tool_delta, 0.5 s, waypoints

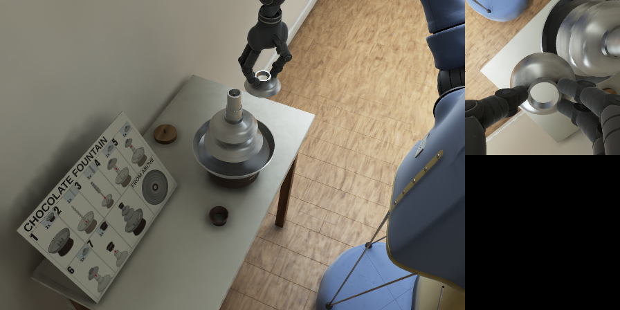R 98 866 1012, -2 100 1, -94 -1 -34, 37, tips 0 -30 176, 15 29 177, -15 30 178. Base. Camera 1169, 1 77 63, 100 -1 0

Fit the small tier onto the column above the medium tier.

R541568418500500500485t500512497i500491498m500488497 B500500500
